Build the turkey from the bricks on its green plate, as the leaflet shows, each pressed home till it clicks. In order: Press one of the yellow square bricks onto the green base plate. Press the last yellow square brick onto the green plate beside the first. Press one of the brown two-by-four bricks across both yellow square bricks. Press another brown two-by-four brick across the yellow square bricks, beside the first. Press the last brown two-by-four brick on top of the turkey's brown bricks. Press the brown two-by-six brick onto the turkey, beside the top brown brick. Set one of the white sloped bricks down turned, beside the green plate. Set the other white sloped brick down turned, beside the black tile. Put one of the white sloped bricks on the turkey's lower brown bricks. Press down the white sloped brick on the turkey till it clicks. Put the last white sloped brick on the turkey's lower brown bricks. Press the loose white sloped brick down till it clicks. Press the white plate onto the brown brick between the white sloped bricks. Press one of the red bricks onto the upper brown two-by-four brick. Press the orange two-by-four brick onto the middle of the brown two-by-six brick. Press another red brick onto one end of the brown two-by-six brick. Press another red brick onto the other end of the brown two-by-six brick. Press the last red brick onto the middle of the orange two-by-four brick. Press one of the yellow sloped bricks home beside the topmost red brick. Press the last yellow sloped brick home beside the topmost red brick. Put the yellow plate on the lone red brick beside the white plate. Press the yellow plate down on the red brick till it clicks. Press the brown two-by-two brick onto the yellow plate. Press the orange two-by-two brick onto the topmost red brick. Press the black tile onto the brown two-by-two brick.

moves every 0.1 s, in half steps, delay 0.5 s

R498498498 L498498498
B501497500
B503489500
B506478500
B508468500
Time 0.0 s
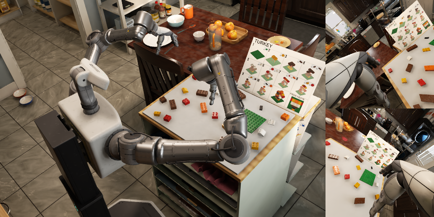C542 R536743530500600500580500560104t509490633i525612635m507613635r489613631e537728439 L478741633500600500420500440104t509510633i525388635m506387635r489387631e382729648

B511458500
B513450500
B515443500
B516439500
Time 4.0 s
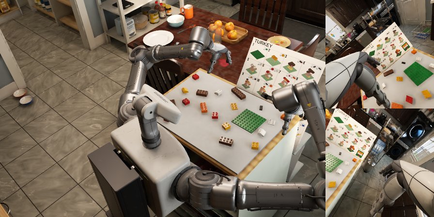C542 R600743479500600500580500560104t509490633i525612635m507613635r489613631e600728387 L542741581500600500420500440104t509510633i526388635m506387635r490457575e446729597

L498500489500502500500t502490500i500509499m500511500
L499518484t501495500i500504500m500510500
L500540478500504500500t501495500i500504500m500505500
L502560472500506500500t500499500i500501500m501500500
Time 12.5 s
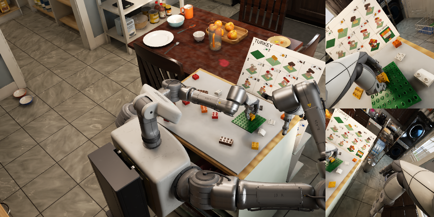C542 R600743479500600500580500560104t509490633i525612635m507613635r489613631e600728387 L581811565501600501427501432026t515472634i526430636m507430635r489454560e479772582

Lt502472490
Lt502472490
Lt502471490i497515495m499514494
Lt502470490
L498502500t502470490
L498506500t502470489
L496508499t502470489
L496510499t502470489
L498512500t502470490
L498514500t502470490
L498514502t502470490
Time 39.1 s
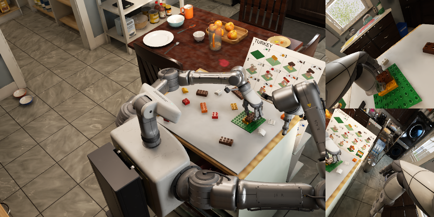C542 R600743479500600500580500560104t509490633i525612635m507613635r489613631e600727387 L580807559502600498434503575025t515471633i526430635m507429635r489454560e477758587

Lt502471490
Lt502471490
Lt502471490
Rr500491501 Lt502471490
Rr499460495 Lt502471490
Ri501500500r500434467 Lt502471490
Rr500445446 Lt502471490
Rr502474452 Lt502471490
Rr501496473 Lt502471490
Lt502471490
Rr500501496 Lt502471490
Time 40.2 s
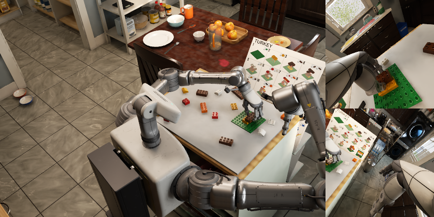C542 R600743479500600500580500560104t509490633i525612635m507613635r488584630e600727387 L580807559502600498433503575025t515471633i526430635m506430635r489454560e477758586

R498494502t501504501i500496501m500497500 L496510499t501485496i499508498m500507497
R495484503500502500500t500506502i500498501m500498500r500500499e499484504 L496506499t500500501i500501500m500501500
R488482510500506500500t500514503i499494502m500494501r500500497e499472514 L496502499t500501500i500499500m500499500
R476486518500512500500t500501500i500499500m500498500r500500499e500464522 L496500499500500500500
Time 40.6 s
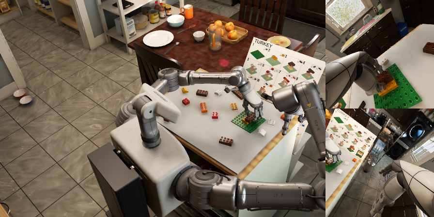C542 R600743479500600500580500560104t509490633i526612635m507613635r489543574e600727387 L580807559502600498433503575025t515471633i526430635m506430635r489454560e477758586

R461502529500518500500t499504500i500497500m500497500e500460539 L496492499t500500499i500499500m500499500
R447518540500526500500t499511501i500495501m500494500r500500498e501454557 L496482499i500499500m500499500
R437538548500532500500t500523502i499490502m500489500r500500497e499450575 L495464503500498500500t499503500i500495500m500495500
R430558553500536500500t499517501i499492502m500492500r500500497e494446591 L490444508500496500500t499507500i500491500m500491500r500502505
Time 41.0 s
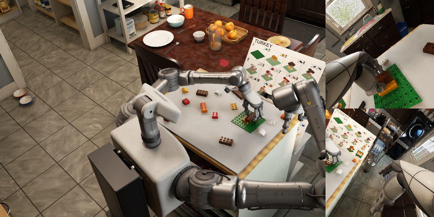C542 R600741479500600500581500559099t509494634i526610636m507611635r489543571e600726387 L580807558501600498433502575028t515473634i526429635m507429635r489454560e477758587

R427574557500536498500t498483497i500507498m500507500r500500503e485440605 L477428524500490500500t498510500i499489500m500489500r500503507
R427580557500538498500e476440618 L458422545500480500500t498511500i499489500m500489500r500503507
R427582557500538500500e466446628 L437424567500470500500t498511500i499489500m500489500r500501506
R427582557500538500500e456456636 L422428582500462502500i500492500m500492500r500500504
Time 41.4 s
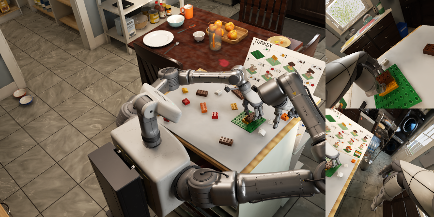C542 R591743487499600500589501545082t511506637i525604637m506604636r489544569e600717395 L580805558501600498433502574031t515474633i527427635m507427635r489454560e477757587

R430582555500538500500e453482640 L416444591500458502500
R430582553500538500500e450504637 L416468593502458502500r500500501
R430584553502538500500e440514633 L418488592502458502500r500500501
R432584554502538500500e436530626 L419496590500458502500
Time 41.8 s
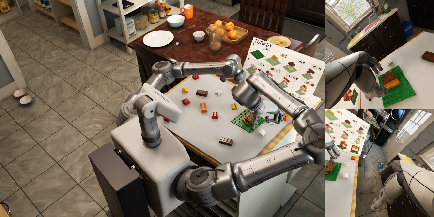C542 R578758497500600500598500522090t510499636i525606636m506606636r489543570e597704417 L575792564501600498427502569052t513484633i526416635m507415635r489457567e471750591

R434582552502538500500e443552611 L424500583502462502500
R437582548502534500500e450572596 L435508570502466502500
R449576539502528500500 L453512552502476500500
R461566529502522502500 L472510527502486500500
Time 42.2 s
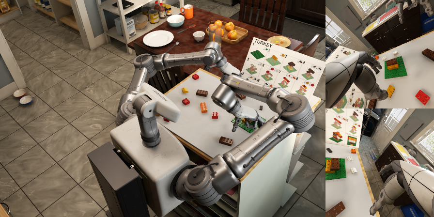C542 R563776510500600499600500493099t509493634i525609635m506609636r489544571e586698447 L558780583501600499410501544067t512491633i526408635m507408635r489457571e449741597

R474546517502514502500 L488506508
R487526505502506500500
R494510501 L498500498
hold
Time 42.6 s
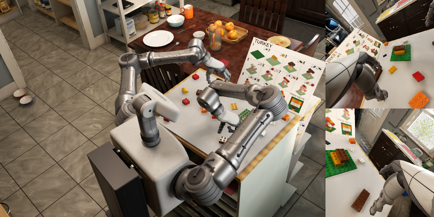C542 R549795522501600500594499466099t509493634i525609635m506609636r489544571e573708472 L541781602500600499401500516068t512492633i526408635m507408635r489457571e430738597

R498498498500500500500
hold
hold
hold
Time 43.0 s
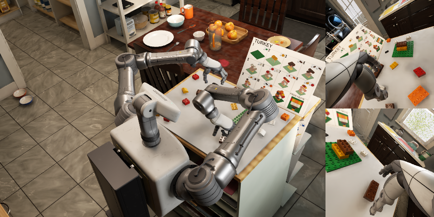C542 R543806527500600500589500455099t509493634i525609635m506609636r489544571e568718480 L538783606500600500400500510068t512492633i526408635m507408635r489457571e426737597

hold
hold
hold
hold
R499498494 L501496494
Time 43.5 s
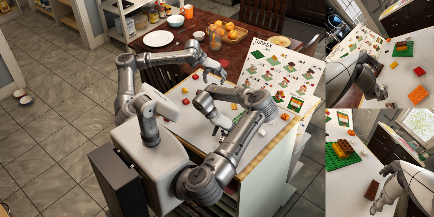C542 R542806527500600500589500455099t509493634i525609635m506609636r489544571e568718480 L537783606500600500400500510068t512492633i526408635m507408635r489457571e426738597

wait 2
L501498496
hold
R500500498i500498500m500499500
R500510498t501504500i500495500m500496500
R500520498t501507500i500492500m500492500
R500526498t502509500i500491500m500490500
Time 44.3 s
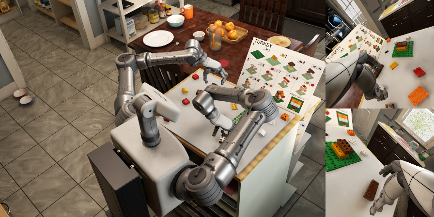C542 R542806526500600500589500455099t509493634i525609635m506609636r489544571e568718480 L538783606500600500401500510068t512492633i526408635m507408635r489457571e426738597

R500526498t502509500i500490500m500489500
R500522498t502509500i500490500m500490500
R500514498t502509500i501489500m500490500
Rt502509500i501490500m500490500
R499500496t501509500i500496500m500495500
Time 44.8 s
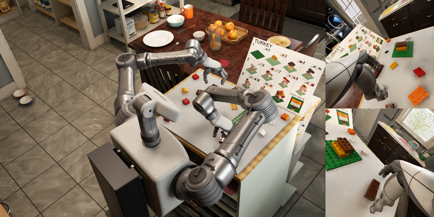C542 R542807526500600500589500455093t510496634i525605636m506606636r489544571e568720481 L538783606500600500401500510068t512492633i526408635m507408635r489457571e426738597

Rt500503500m500498499
Rt501516499i499493499m500493498r500500498
Rt502527496i499486498m500487497r500500497
Rt502531494i499484497m500485496r500500497
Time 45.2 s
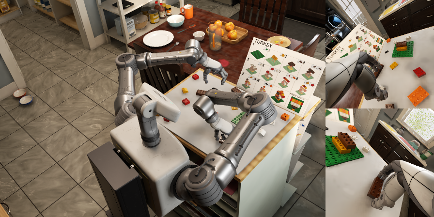C542 R543813527500600500589500454065t512509634i525590636m506591636r489544571e567723482 L538783606500600500400500510068t512492633i526408635m507408635r489457571e426738597

Rt502533493i498482497m500483496r500500497
Rt502532493r500500497
Rt502532493r500500497
Rt502532494r500501497
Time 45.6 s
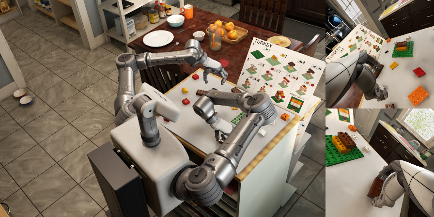C542 R543813527500600500589500455059t512512634i526587635m507587635r489544570e567723482 L538783606500600500400500510068t512492633i526408635m507408635r489457571e426738597

R500496498t502530495i499484498m499484497r500501497
R502484500502498500500t502528495i499485498m499485497r500501497
R505466505502494500500t502526496i499486498m499487497r500501497
R518440520500480500500t501524497i499487499
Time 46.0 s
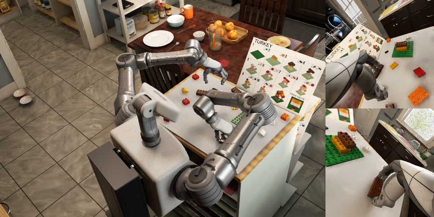C542 R543813527500600500589500455057t512512634i526586635m507586635r489544566e567723482 L538783606500600500400500510068t512492633i526408635m507408635r489457571e426738597

R535424538500462500500t501523497i499488499m500488498r500501498
R551434559500446500500t501522497m500489498r500501499
R563456572500434500500t501523497
R568478577502428500500t501525496m500488497
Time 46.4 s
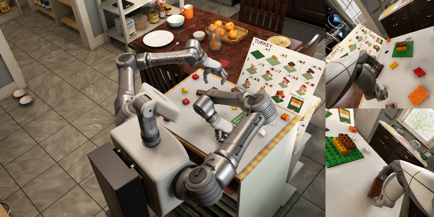C542 R543811527500600500590500456058t512512634i526586635m507586635r489545562e568723481 L538783606500600500401500510068t512492633i526408635m507408635r489457571e426738597

R570492579504428499500t502526496i498487498
R570498579504428499500t502526496m499487497
R567498575502430498500t502527496
R557506562504440501500t502527496
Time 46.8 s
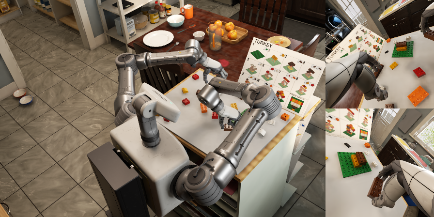C542 R551798538500600499599500486058t512512634i526586636m507586636r489546560e569712477 L538783606500600500400500510068t512492633i526408635m507408635r489457571e426738597

R545514550504452501500t502527496i499486498 L498498498
R527530528504470501500t502527496
R510540510504488499500t502527496
R502536500t502527496
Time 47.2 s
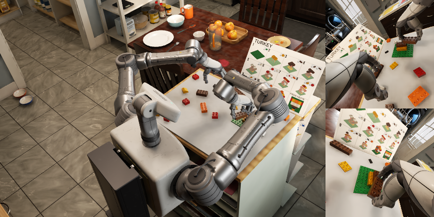C542 R566796555500600499592501539058t512512634i526586636m507586636r489546560e574711472 L538783606500600500400500510068t512492633i526408635m507408635r489457571e426738597

R498522498t502527496
R498508498502500500500t502527496
Rt501527496
Rt501527496
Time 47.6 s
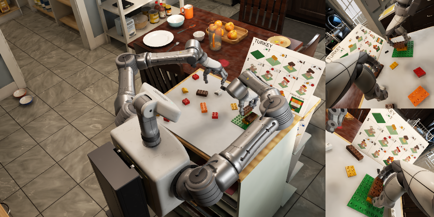C542 R575801565500600499577501564058t512512634i526586636m506586636r489546560e579718470 L538783606500600500400500510068t512492633i526408635m507408635r489457571e426738597

Rt501527496
R499498496t501527496
Rt501527496
Rt501527496
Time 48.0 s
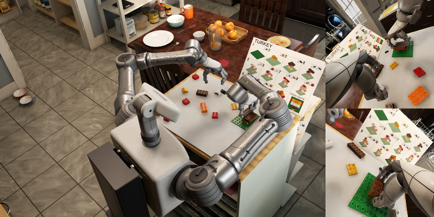C542 R574805565500600500577500564058t512512634i526586636m506586636r489546560e579721470 L538783606500600500401500510068t512492633i526408635m507408635r489457571e426738597

Rt501527496
Rt501527496
Rt501527496
Rt501527496
R501500496t501527496
R501502494500498498500t501527496
R501502494t501527496
Rt501527496
R499500496t501527496
R499500496t501527496
R501502496t501527496
R501502496t501527496
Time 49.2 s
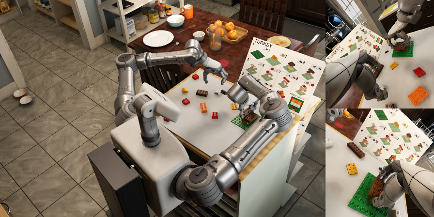C542 R575806565500600500576499565058t512512634i526586636m506586636r489546560e579721470 L538783606500600500400500510068t512492633i526408635m507408635r489457571e426738597

Rt501527496
Rt501527496
Rt501527496
Rt501527496
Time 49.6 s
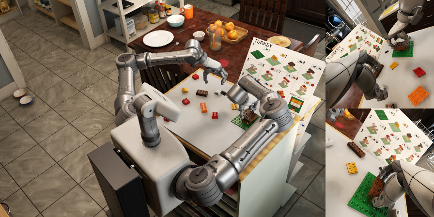C542 R575806565501600501576499565058t512512634i526586636m506586636r489546560e579722470 L538783606500600500401500510068t512492633i526408635m507408635r489457571e426738597

Rt501527496
Rt501527496
Rt501527496
Rt501527496
Rt501527496
R499504496t501527496
R501506496t501527496
R501508496t501527496
R501510494t501527496m500487497
R501514494t500527496
R501516494t500527496
R501514494t500527496
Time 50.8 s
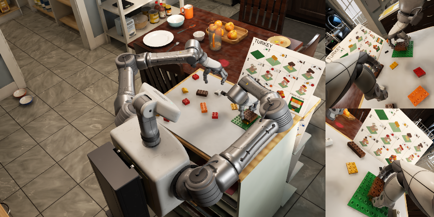C542 R575806565501600501576499565058t512512634i526586636m506586635r489546560e579722470 L538783606500600500401500510068t512492633i526408635m507408635r489457571e426738597

R501516494t500527496
Rt500527496
Rt501528496
Rt501528496
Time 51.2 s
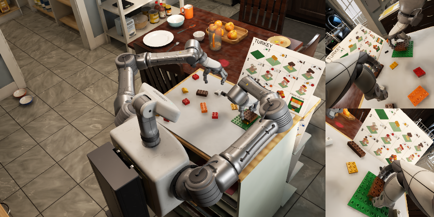C542 R575807565501600501576499565058t512512634i526585635m507586635r489546560e579722470 L538783606500600500400500510068t512492633i526408635m507408635r489457571e426738597

Rt501529496i499486498
Rt501529496
Rt501529495
Rt501529495
Rt501529495
R501514494t500522497i499489498m500490498 L500496498500498500500
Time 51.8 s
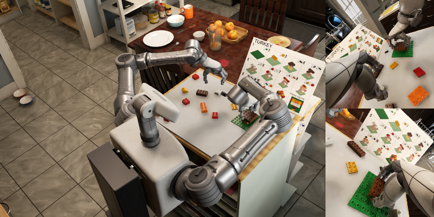C542 R575807565501600501576499565057t512512634i526585635m507586635r489546560e579723470 L538783606500600500400500510068t512492633i526408635m507408635r489457571e426738597

R501510494t500508500i500496500m500496500 L498488500500494500500
R501504496t500499500i500501500m500501500 L495482503500488500500
R499502496 L490484510500474500500
R499496496i500501500m500501500 L482492517500456500500
R499480496t500500501i500501500m500501500 L475506523502442500500
R499464496t500498500i500503500m500503500 L472522527502434500500
R501438486t499495500i500508500m500507500r500499503 L472544529500430500500
R504418470i499508500m500508500r500499506 L472562529500428500500
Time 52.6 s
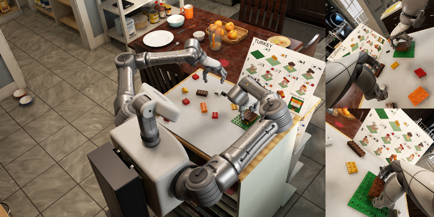C542 R575807565501600501576499565059t512511634i526586635m507586635r489546560e579723470 L537781606500600500400500507068t512492633i526408635m507408635r489457571e425737597

R510408443500502500500t500498500r500499507 L472574529502428500500
R513410415r500499506 L472576527502430500500e516548501
R519428394t500501500r500499505 L475568523502436500500e522546500
R520452382498502502500 L478554520504446503500e524540501
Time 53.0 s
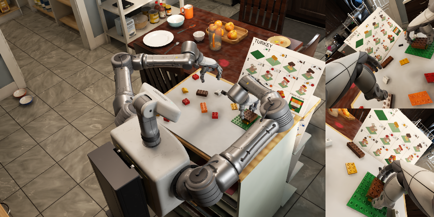C542 R575804564501600501576499565063t512509634i526588635m507589635r489546560e579720469 L533782612500600500406500466068t512491633i526408635m507408635r489457571e420736596

R521476378r500499502 L485536513502464502500
R521494376498502502500 L493520505502482502500
R523498376498504502500 L498506502502494500500
R521500378e519488396 L498500498
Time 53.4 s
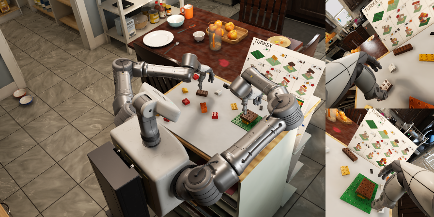C542 R577786554501600501577498564075t511505634i526596635m507596635r489545567e584707457 L527797619501600499437499423068t512491633i526408635m507408635r489457571e420745596

R521500378498502502500e512490390
R521500378498502502500e507496385
R521500376e499500382
R521500378498502502500
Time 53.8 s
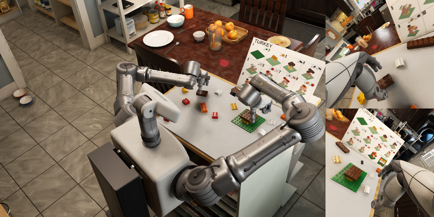C542 R582780528501600502577498563074t511506634i525596635m507596635r489543571e592700434 L523806623500600500461500408068t512491633i526408635m507408635r489457571e423750596

R521500378498504502500
R522502380
R518504393498502502500
R513508415498502502500
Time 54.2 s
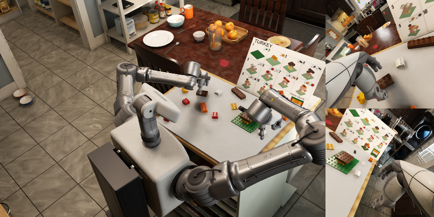C542 R586780503501600502579498562074t511506634i525596635m507596635r489543571e595697409 L523806623500600500462500408068t512491633i526408635m507408635r489457571e423750596

R509512447
R504516472
hold
hold
